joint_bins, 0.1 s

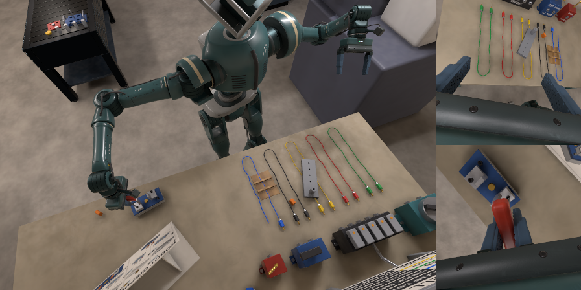R joints 89 112 -93 89 -89 86 -81, 220 -660 154, 0 0 -100, 85 -53 0, 16. L joints -11 60 53 133 -80 91 10, 343 339 322, 58 -45 -68, -42 -88 23, 110. Torso joints 485. Base. Camera 667 -466 1025, -45 22 -87, 56 83 -7

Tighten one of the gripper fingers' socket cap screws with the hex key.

128 128 128 128 128 128 87 0 128 128 128 128 128 128 128 255 128 128 128 128
